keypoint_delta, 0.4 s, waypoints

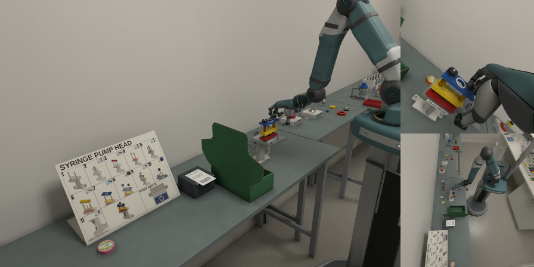R 340 530 1355, -20 95 24, -62 -31 72, 38, tips 15 9 116, 16 81 116, 6 43 74. Base. Camera 763, -2 39 92, 100 4 0

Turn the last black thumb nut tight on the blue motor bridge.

R519501519504502496504500507t499500500i499507501m500500500 B500500500
